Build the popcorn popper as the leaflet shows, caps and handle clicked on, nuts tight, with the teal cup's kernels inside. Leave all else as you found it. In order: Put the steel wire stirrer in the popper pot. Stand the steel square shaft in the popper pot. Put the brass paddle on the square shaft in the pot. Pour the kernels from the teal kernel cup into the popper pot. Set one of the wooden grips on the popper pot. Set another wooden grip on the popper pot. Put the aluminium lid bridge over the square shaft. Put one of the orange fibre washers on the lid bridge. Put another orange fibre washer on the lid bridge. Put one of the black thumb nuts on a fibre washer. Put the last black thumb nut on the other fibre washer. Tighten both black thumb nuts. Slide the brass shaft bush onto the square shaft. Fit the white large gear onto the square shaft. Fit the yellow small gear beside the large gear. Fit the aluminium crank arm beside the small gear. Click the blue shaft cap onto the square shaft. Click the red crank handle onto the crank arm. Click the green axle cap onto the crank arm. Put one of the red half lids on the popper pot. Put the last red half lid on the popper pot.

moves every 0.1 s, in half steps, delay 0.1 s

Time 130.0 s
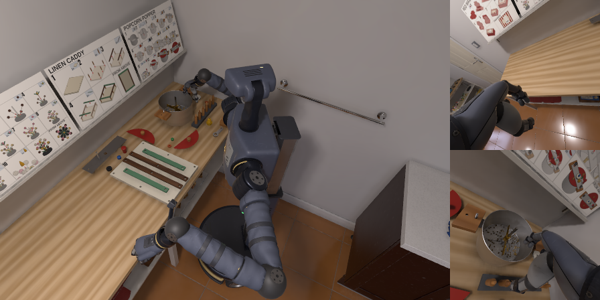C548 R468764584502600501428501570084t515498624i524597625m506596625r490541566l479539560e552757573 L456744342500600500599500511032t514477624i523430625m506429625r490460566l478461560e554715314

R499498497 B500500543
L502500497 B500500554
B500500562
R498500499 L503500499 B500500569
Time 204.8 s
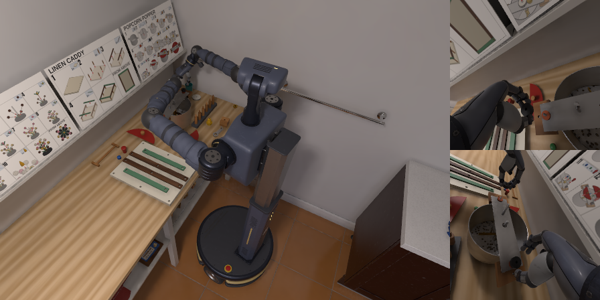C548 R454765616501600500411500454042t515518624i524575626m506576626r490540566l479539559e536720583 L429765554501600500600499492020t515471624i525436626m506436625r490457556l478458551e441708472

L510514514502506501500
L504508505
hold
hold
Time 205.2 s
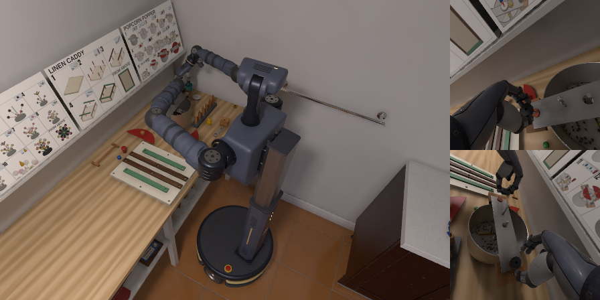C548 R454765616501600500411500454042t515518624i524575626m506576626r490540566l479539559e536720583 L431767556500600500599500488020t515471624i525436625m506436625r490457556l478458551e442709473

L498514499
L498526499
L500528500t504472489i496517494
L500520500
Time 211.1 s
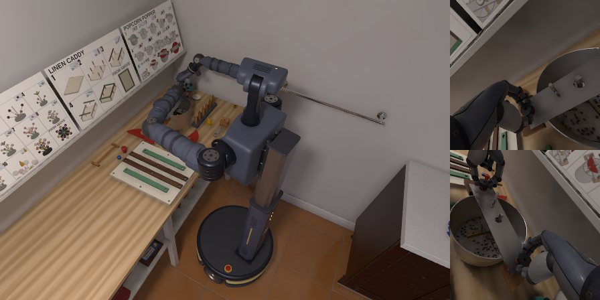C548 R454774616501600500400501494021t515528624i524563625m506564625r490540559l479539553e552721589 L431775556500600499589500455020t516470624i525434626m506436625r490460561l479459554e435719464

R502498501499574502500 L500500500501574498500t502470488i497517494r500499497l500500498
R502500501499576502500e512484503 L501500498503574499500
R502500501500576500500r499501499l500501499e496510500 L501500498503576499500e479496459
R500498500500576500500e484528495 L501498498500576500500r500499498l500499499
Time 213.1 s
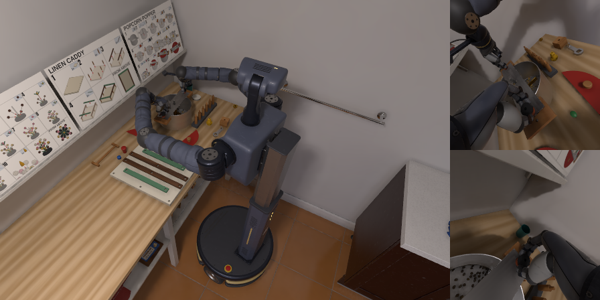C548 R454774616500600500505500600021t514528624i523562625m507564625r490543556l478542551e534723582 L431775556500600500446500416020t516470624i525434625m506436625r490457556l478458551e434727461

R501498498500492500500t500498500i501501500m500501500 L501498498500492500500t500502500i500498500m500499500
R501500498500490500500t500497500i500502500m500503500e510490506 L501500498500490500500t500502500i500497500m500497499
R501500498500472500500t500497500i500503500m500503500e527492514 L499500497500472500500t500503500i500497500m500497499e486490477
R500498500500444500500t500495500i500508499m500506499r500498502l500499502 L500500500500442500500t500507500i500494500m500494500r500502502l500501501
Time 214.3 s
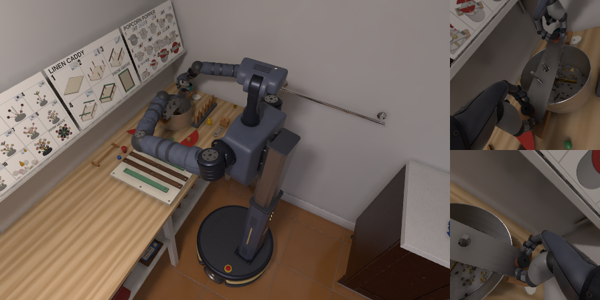C548 R454774615501600501409500541037t515521624i524573625m506573625r490541565l479538558e555723589 L431775556500600500558500419037t515479624i524427626m506427625r490460565l479461558e431724457

R501500503499422502500i500499500m500499500r500499501l500501501 L502500501500420500500t500499500i500502500m500501500
R499500502500422500500t500504500i500495500m500495500 L500502500500422500500t500495500i500506500m500505500
R497500501500422500500m500495500 L498502499498422499500t500495500
R500500500500424500500t500504500i500495500m500495500 L498502499498424499500t500495500i500506500m500505500
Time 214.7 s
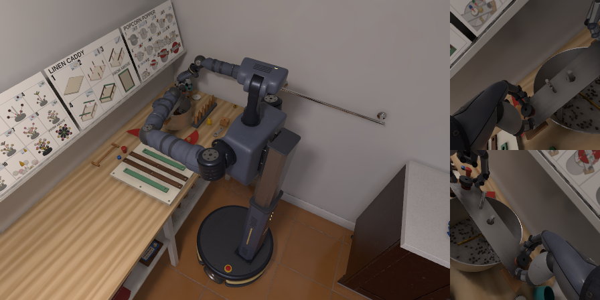C548 R455774616500600500400500492034t515522624i524571625m506571625r490540566l479539559e550726588 L431774556500600501590500457033t515478624i524430626m506429625r490460566l478461559e436725465

R501500498499444502500t500503500i500495500m500495500 L503500499497444501500t500501500i500506500m500505500
R501500498500474500500t500503500i500495500m500495500 L503500499497472501500t501500500i500506500m500505500
R500500500t500499500i500495500m500495500 Li500501500m500505500
Rt501506499i500497499m500497499 Lt501493499i499504499m500503499
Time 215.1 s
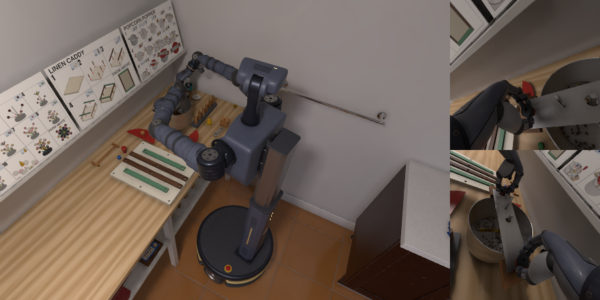C548 R454774616500600499411499454024t515525624i524565626m506564626r490540566l479539559e537726583 L431774557500600500600500496025t515476625i524437626m506436626r490460566l478461560e444726475

R502500501502518501500t501519495i499492497m500492496r500501498l500500498e531500514 L501500498500520500500t502482496i498509497m500507497r500500498l501500498
R503500502502548501500t503530490i498488495m499488494r500500497l501500497 L503500499500550500500t503472491i498515495m500512494r500500497
R503500499500570500500t503531489i498487495m499487494r500500497 L501500498500570500500l501500497e455496444
R501500498500578500500i497484495m500485494r500500497l501501497 L501500498500576500500t501472490i498516494m499513494r500500497
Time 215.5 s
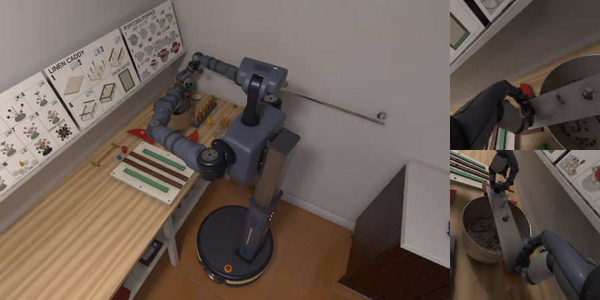C548 R455775616500600500403500475020t515528624i524564625m506563625r490540564l479539557e548726587 L431775556499600500596501473020t516472624i524437626m506437625r490460564l479461558e438725468

R499498497500578500500r500500497 L501500498500578500500t501472489i497516494m499514493r500500497l501500497
R499498497500578500500m500485493r500500497l500500498 L501500498499578497500
R499500497500580500500r500500497l500500498 L499500497499580497500r500500497l500500498e471500447
R499500497502582501500e497512498 L499500497501582498500l500500498e475490456
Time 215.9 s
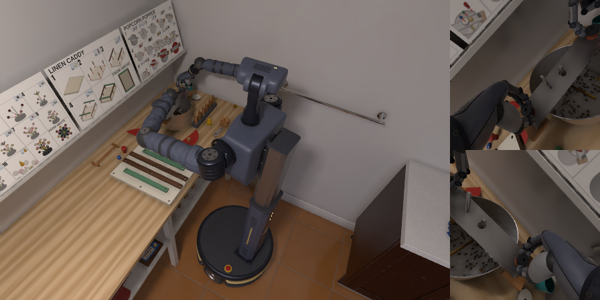C548 R455774616500600500405500532020t514528624i524563625m507563625r490540560l479540554e555722589 L431775557500600499566500425020t516472624i525438626m506437625r491460560l480461555e431726457

R499500497502584501500r500501497l500501498e479536492 L499500497500584500500r499499497
R498500499500584500500 L499500497500584500500
R498500499500582500500 L499500497501582498500l500499499
R497500498501582498500t506530488r499501499l500501499 L498500496501580498500
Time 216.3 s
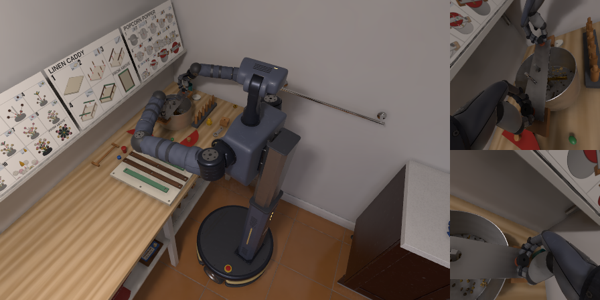C548 R455774616499600500441500580020t513528624i524563625m507563625r490541557l479541552e549727587 L431775556499600499511500401020t516472624i525437626m506436625r490459558l479461553e429726453

R497500498501584498500 L498500496501582498500r500499499l500499499
R497500498501584498500 L495500497499584497500
R497498498501566498500r500502499 L497500498501566498500
R498498499499534497500 L499500497500534500500r500499499l500499499
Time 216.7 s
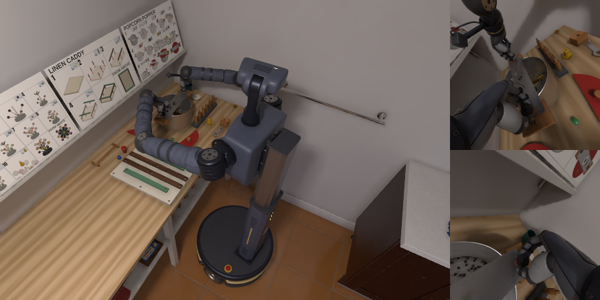C548 R454775616499600501496499600020t514528624i524563625m507563625r490542556l478542551e536728582 L431775556500600500454500411020t516472624i525437626m506436625r490458557l478459552e434729460

R499498497
hold
R499500497500500500500
R501500498 L500498500
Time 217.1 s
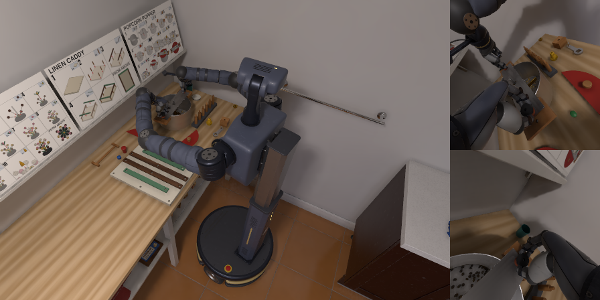C548 R454774616500600500505500600020t515528624i524563625m507563625r490543556l478542551e534728581 L431775556500600500446500416020t516472624i525437626m506436625r490458556l478459551e434729461

hold
Lt501476492i497515495m499513495r500499500
R501498498500498500500t503515496i498492498m499492497 L499500497500498500500t500487497i498508498m500507498
R501500498500494500500t499500500i500499500m500499500 L499500497500494500500t500499500i500500501m501500500r500501500
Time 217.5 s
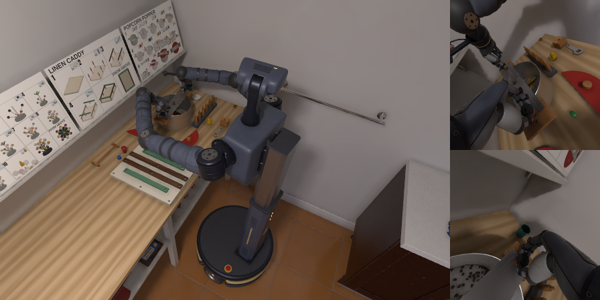C548 R454774616500600500504500600020t515528624i524563626m507563625r490543556l478542551e534728581 L431775556500600500446500416020t516472624i525438626m506436625r490457556l478459551e435729461

R500500500500492500500t500499500i500501500m500501500 L499500497500492500500t500501500i500499500m500499500r500501500
R500500500500490500500t500498500i500503500m501503500 L501500498500490500500t500502499i500498499m500498499
R501500498500474500500t500497500i500504500m500504500 L500500500500474500500t500503499i500497499m500497499e487494483
R501500498500446500500t499494500i500508500m500508500r500499502l500499501e549494523 L500500500500446500500t501506500i500491500m500493500r500501502l500501501
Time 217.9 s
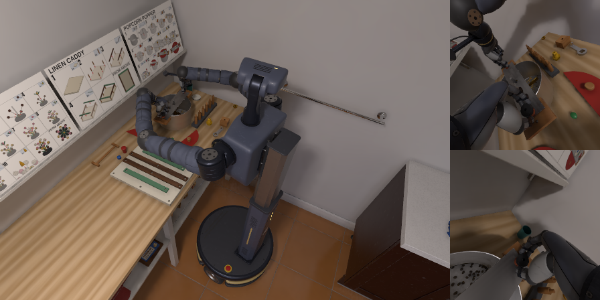C548 R454774616500600500497500600026t515525624i524566626m507566626r490543556l478542551e538728583 L431775556500600500453500412025t515475624i525435626m506433625r490458556l478459551e433729459

R501500498500426500500t500496500i500506500r500496503l500500503 L500498500500426500500t500504501i499492500r500503503l501502505
R502496501500422500500m500503500r500499505l500499503 L503500499500422500500m500497501r500501506l500501504
R502498501500422500500i499500499r500499503l501498506 L504500500501422498500i499499500r500500504l500501503e493504484
R500498500499420502500r500501505 L502500501501420498500i500501500r500501503l500500502e506532499
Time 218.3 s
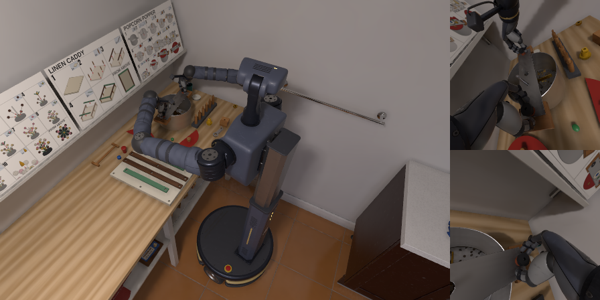C548 R454775615501600501454500589037t515521624i524573626m506573626r490540559l478541554e547727587 L430775556499600499496499400037t515479624i524427626m506427625r490460560l478460555e429726453

R500500500499418502500e542488512 L500500500500418500500r500500502
R501500503499416502500r500501503l500500502 L501498503500416500500r500500502l501500502
R502498504499416502500r500500502 L502498501500416500500r500500502
R502498501499418502500 L502500501499418502500r500500502l500500502
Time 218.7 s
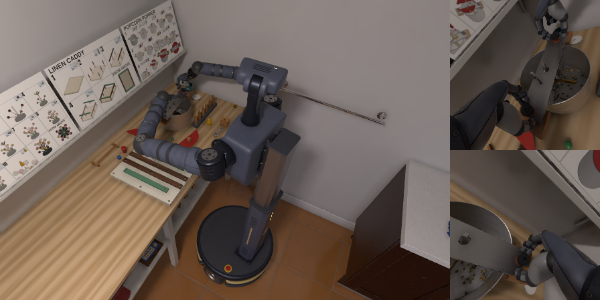C548 R454775615501600501412500547036t515521624i523572625m506572626r490541564l479539559e555726589 L431775556500600500553500415037t515479625i524428626m506428626r490460563l478460557e431730455

R500498500499420502500t500502500i500499500m500497499r500499502 L499500502499418502500t500497500i500503500m500504500r500500502l500500502
R499500502500422500500t500505500i500496500m500494499r500499501 L499502502498420499500t500494500i500506500m500506500
R499500502500422500500m500495500 L500500500498422499500i500506500m500506500
R500500500500424500500t500504500i500497500m500496500 L501500498497426501500t500495500i500506500m500506500e547488562
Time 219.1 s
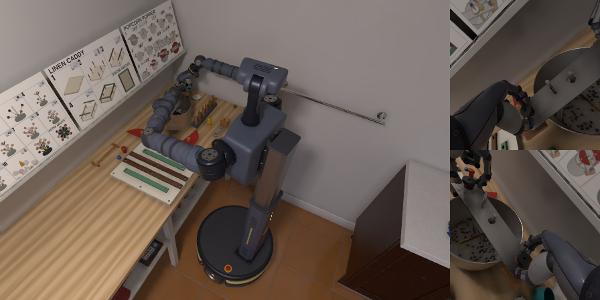C548 R455774616500600500401500490032t515523624i523571625m506569625r490540566l478539559e550729587 L431775557500600501591500459030t515476625i524431626m506431626r490460566l479461559e438730466

R499500497500448500500t500504500i500496500m500501500 L501500498497448501500t500499500i500506500m500507499
Rm500502500 L501500498t501500500i500506500m500501499
R503498499502496501500t500499500i500496500 Lt502494498i499502499m500503498
R502498501502502501500t500503499i500499500m500498500 Lt503481495i498507497m499509496r500499498l500500498
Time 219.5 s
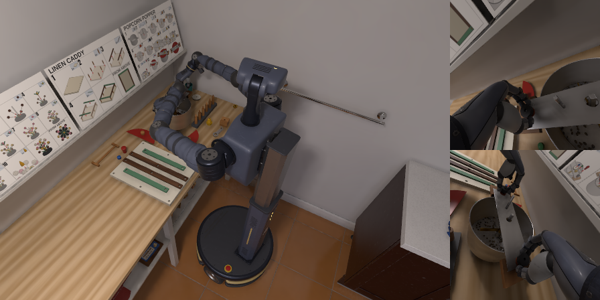C548 R454775616500600499411500454026t515527624i524567625m506568625r490540566l478539559e537727583 L430775557500600500600500495024t514475625i524437626m507435626r490460566l479461559e444729475

R501500503501526498500t501516495i499494498m500492497r500500498l501500498 L503500499500524500500t503475492i498511496m499512495r500500497
R502500501501556498500t503526491i498489496m499487495r500500497 L501500498500554500500t503477493l501500497
R501498498500572500500i498488496r500500497l501500497e579502528 L501500498500572500500m500511496r500500497e454498441
R501498498499576502500t502520494m500491497r500500497 L501500498500578500500t502477493i498513496m500511496r500500497l501499498
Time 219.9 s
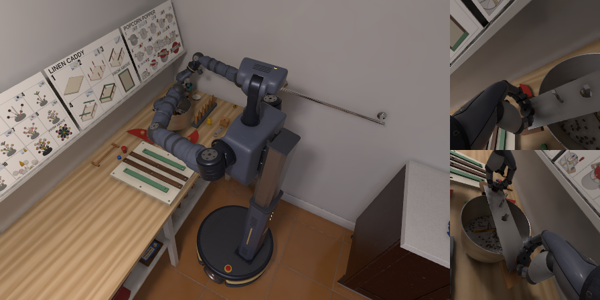C548 R455775616501600500402501479021t515530623i523566625m506566624r490540564l479539557e548729587 L431775556500600500595500470021t515472624i524436626m506436625r491460563l479461557e438729467

R498498499499578502500t503522492i499487496m500489496r500500497l501500498 L501500498501580498500t502474491i497514495m500513495r500500497l500500498
R499498497500582500500t503525491i498485496m500488496r500500497l500500498 L501500498501580498500t501477493i498513496m500511496r500500497l500500498
R499500497500586500500t503527489i498485495m499488495r500500497l500500498e508514498 L501500498500584500500t502474491i498514495m500513495l500500498e473500453
R498498499500590500500t504527490l500500498e486540489 L501500498500588500500t502471489i498516494m499514494r499499497l500499498
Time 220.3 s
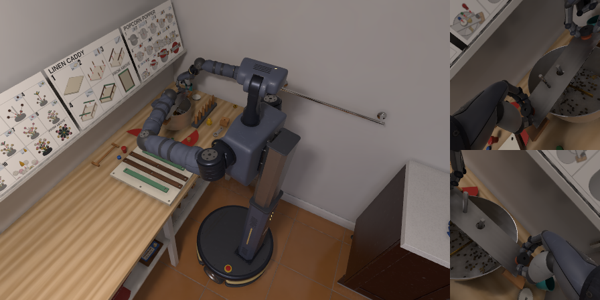C548 R455775616500600500407500536020t514530624i524566625m506565625r490540560l479539555e555728589 L431775556499600500562500422021t515472624i524436626m506436625r491460559l479460554e431729456

R500498500500590500500r500501497l500501498 L500500500501590498500t503470488m499515493l500499498
R499498502500588500500m500488495 L500500500501586498500i497516494
R499498502500586500500 L498500499501584498500r500499499l500499499
R499498502501586498500r499501499l500501499 L498500499500584500500l500499499
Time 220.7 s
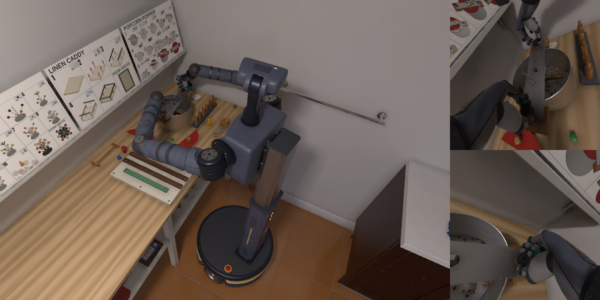C548 R454775615500600500441500581020t514530624i524565625m505564624r490541557l479540552e550732587 L431775556499600500510500401020t515471624i525436625m506436625r490459557l478459552e430730452

R499500502501586498500 L498500499500584500500e519500542
R501498503501578498500 L498500499500576500500t502471488i497517494r500498499
R502498501501548498500t504528489r500502499l500501499 L500500500500548500500
hold
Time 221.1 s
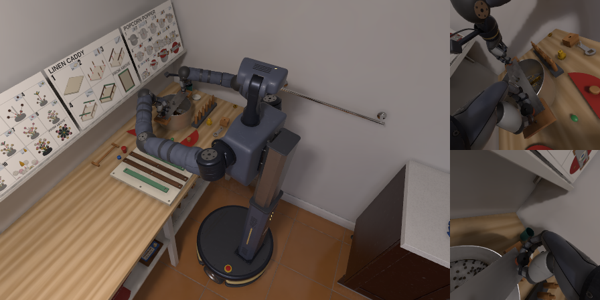C548 R454775615499600500497500600020t514530624i524565625m506564624r490542557l478541552e536733581 L431775556500600500453500412020t515471624i525436625m506436625r490458556l478458551e434731459

Lt501474491i496515495m500513495
Lt500479493i497512496m500510496
hold
Rt503521493i498489497m500491497 Lt500484495i498510497m500508497
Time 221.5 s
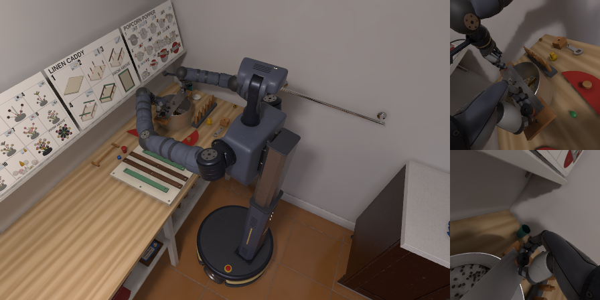C548 R454775615500600501504499600020t514530624i524565625m506564624r490543556l478542551e534732580 L431775556500600500446500416021t515472624i524436625m506436625r490457556l478458551e435730461

R502498501498496499500t501507498i499496499m500497499 L498498499500496500500t500494499i499503499m500503499
R502498501498492499500t500499500i500501500m500501500 L498498499500492500500t500501500i500499500m500499500
R502500501500492500500t500498500i500502500m500502500 L498500499500490500500t500502500i500498500m500498500
R502500501500486500500t499498500i500503500m500503500 L501500498500486500500t500503500i500497500m500497500
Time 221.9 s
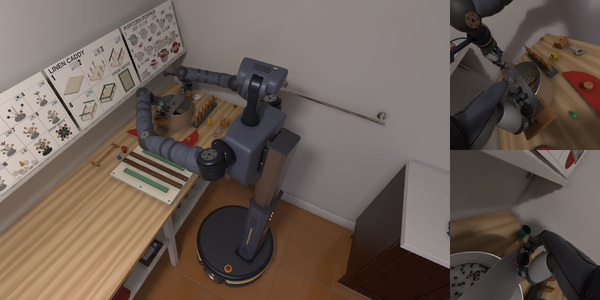C548 R454774616500600500501500600023t515528624i524566625m506565625r490543556l478542551e534732581 L431775556500600500449500414023t515473624i524435626m506435626r490457556l478458551e434730461

R503500499498460499500t499497500i500504500m500504500 L501500498500462500500t500504500i500496500m500497500
R501500498498434499500t500495500m500505500r500498503l501498503 L500500500500434500500t500505500i500494500m500494500r500502504l500502504e475488456
R503500499500422500500i500503500r500499503l500499503 L504500500500422500500i500496500r500501504l500501503
R503500499499418502500r500498506l501498506e564496523 L504498500500420500500t501502500r500502507l501502505e490506478
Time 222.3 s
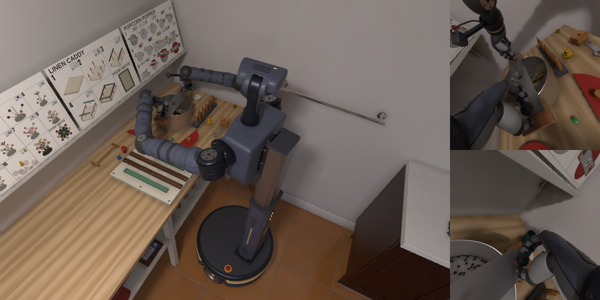C548 R454774616501600500467500594033t514523624i524571625m506570625r490542558l478541552e545733585 L430775556500600500482500402034t514478624i524429626m506429626r490458558l478460553e430728453

R501500498499418502500r500499504l500499504 L503498499500418500500l500500503
R500500500499416502500e547488515 L499500502500414500500r500500503l500500503
R500500500499414502500r500500502l500500502 L499498502500414500500r500500502l500500502
R502498501499414502500m501501500r500500502 L502500501500414500500r500500502
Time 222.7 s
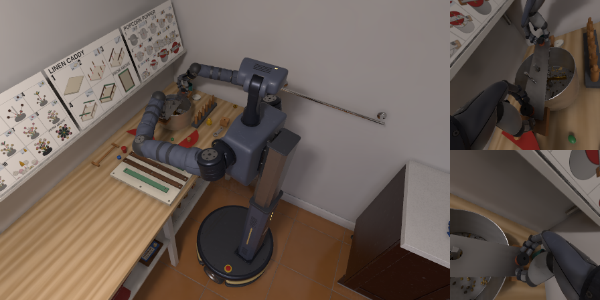C548 R455775616500600501419500558035t515521624i524572625m506572625r490541562l478540557e554731588 L431775556500600500541500409037t515479624i524428626m506427626r490459564l478460557e431729454

R500500500497414501500r500500502l501500502 L502500501500414500500t500499500l501500501
R498500499499414502500r500499503 L499500502500414500500i500502500m500502500r500500501l501501502
R498500499499418502500t500504500i500496500m500496500 L499500502500416500500t500495500i500506500m500506500
R499500502500422500500r500500501 L500500500497420501500
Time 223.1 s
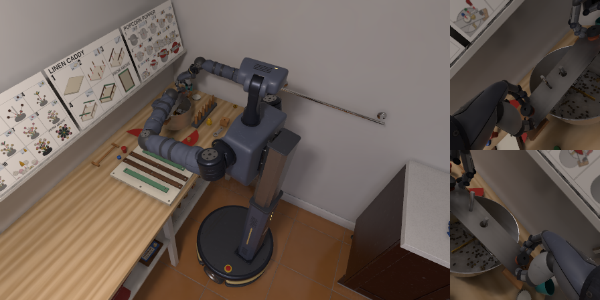C548 R455774616500600500400500499036t515521624i524572625m507572625r490540566l479539559e550732587 L431775556500600501587500450035t515478624i524429626m506428626r490460566l479461559e437730465

R499500502500424500500t500504500i500496500m500496500 L501500498497424501500t500496500i500506499m500506499e549494565
R501500498500442500500t500504500i500501500m500501500 L503500499498444499500t500496500i500506499m500506499
R500498496500472500500i500501500 L501500498498474499500i500505500m500506500e517486522
R501498498t500503500 Lt500501500i499499500m500501500
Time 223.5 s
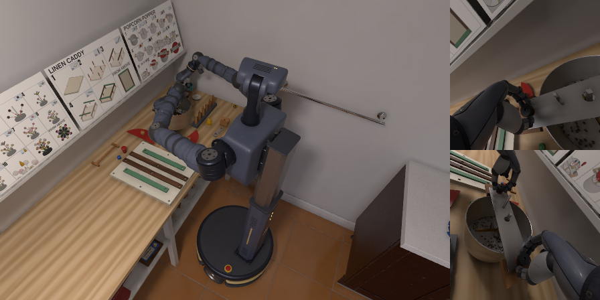C548 R454775616500600499411500454028t515527624i524569625m506569625r490540566l479540559e536729582 L430775557500600500600500495024t515474624i524436625m506434626r490460566l479461560e444729475

Rt500501500 Lt501488497i498503499m500506497r500500499l500499499
R502500501502520501500t501507498i499496499m500497499r500500499 L503500499500518500500t502476492i498509496m499511494r500500497l500500497
R500500500503550499500t502517495i499491498m499491498r500500497l500500498 L501500498500548500500t503470489i498515495m499515493
R501500498500570500500t503527490i498486496m499487495e579512528 L501500498500570500500t502472489r500500497l501500497
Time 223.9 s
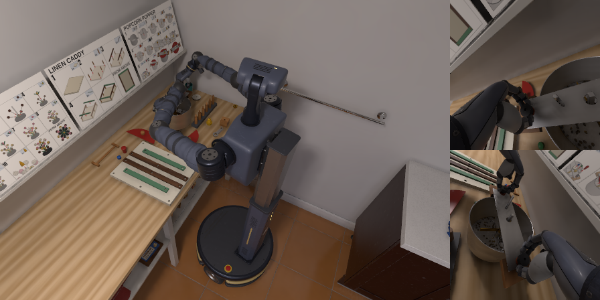C548 R455775616500600500407500463024t515530624i523568625m506569624r490540565l479540559e543731585 L431775557500600500599500486020t516471624i523437625m506435625r490460564l479461558e441728471

R501498498499578502500t502522492i499488497m500489496r500500497l501500497 L501500498500578500500m500515493r500500497
R499498497499582502500t502522492m500489496r500500497 L499500497500582500500l501499498
R498500499500584500500t503525491i498487497m500487496r500500497l501501498e530510504 L499500497500584500500r500500497l500500498
R498500499500588500500t503526489i498487496m499486495r500500497l500500498e506532494 L499500497501588498500l500500498
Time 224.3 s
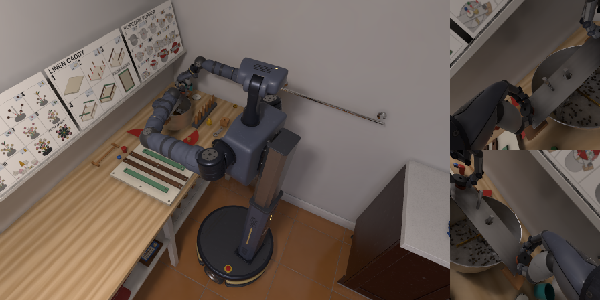C548 R455775616500600500401500512021t515531623i524566625m506568624r490540562l479540556e553731588 L431775556499600500580500440020t517471624i524437625m506435625r490460561l479461555e435729462

R500500500500592500500t504528489i498486496m499485495r500500497l500500498e485542486 L499500497501592498500t500473490r500499497l500500498
R499500502500592500500l500500498 L498500499501592498500
R499500502500590500500 L498500499501588498500
R501500503501588498500r500501498l500501498 L498500499501586498500r499499498l500499499
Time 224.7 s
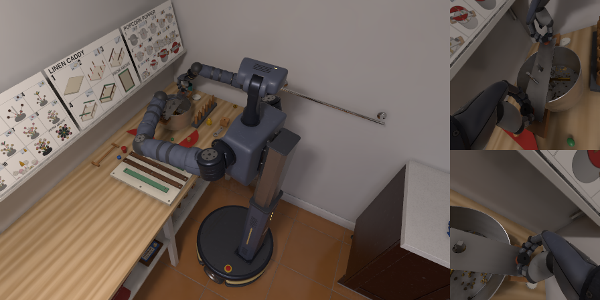C548 R454775615500600500429500570020t515531624i524566625m506567625r490540559l479540553e551737586 L431775556500600499526500403020t517471624i524437625m506435625r491459558l479460553e430730453

R501500503501586498500 L498500499500584500500
R501500503501584498500e430490473 L498500499500584500500e518498539
R501500503501576498500m500487495r499501499l500501499 L498500499500578500500t499473490m499516494r500499499l500499499
R502498504501548498500 L500500500501548498500
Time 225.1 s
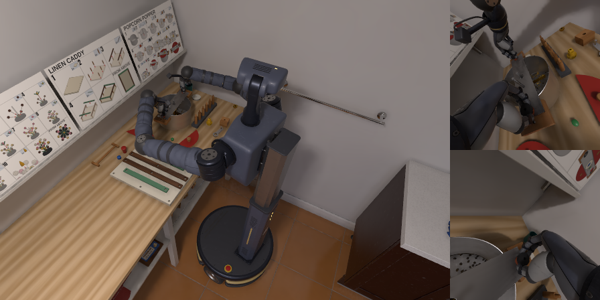C548 R454775615499600500490499600020t516531624i524565625m506566625r490541557l478541551e535737580 L431775556499600500458499409020t517470624i524437625m506435625r490458556l478459552e434730460

R503498502 L500500500
Rt502529488r500502500
hold
R503500502498500499500
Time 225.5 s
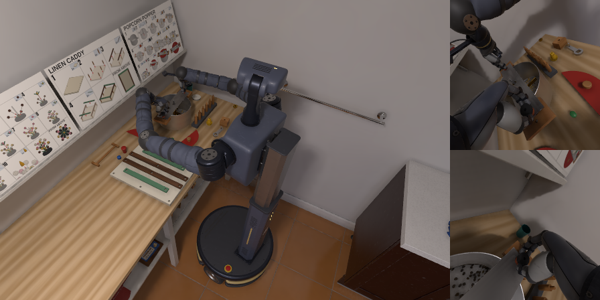C548 R454775615500600501504499600020t516531624i524565625m506566625r490542556l478542551e533737579 L431775556500600500446500416020t516471624i524437625m506435625r490457556l478459551e435730461

Rt502522492i498490497m500490496 Lt500479493i498511497m500512495
R501498503498496499500t500508498i499497499m500496499 L500500500500496500500t500493498i499504499m500504498
R501500503500492500500t500499500i500501500m500501500r500499500 L500500500500492500500t500501500i500499500m500499500
R502500501500490500500t500498500i500502500m500502500e511494509 L500500500500492500500t500502500i500498500m500498500
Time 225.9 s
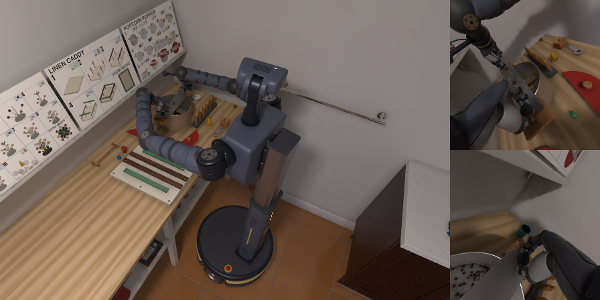C548 R454775615500600500503500600022t515529624i524566625m506567625r490543556l478542551e534737579 L431775556500600500448500415021t516472624i524436625m506434625r490457556l478459551e434731461

R502500501500484500500t500498500i500503500m500504500 L500500500500486500500t500503500i500497500m500497500
R502500501498460499500t500497500i500504500m500504500 L500500500500460500500t500504500i500496500m500496500e481494470
R502500501498434499500t499494500i500504500r500498503l500498504 L500500500500434500500t500505500i500493500m500495500r500500503l500500503
R503500499500420500500t499493500r500498506l500499503 L503498499500422500500i500493500r500501503l500501503
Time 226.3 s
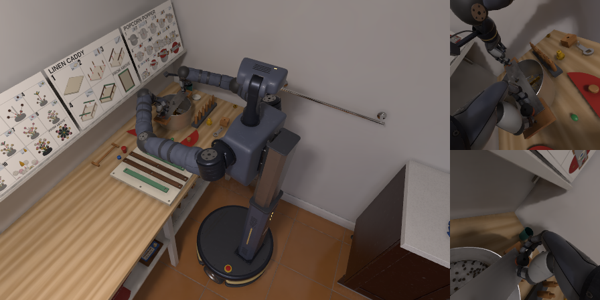C548 R454775616501600500481500598030t516525624i524570625m506571625r490542556l478542551e541736582 L430775556500600500468500405030t516476624i524432625m506430626r490457556l478459551e431730455

R503500499499418502500t499496500m500501500l501498505 L506498499500420500500i500497500r500502507l501502506e490506478
R501500498499418502500t499499500l501500503 L504498500500418500500r500501504l500501504
R498500499499414502500t500501500r500500502l500500503e544490516 L499502502500414500500e506508509
R498500499499410502500r500500502l500500502 L499498502500412500500r500500502l500500502
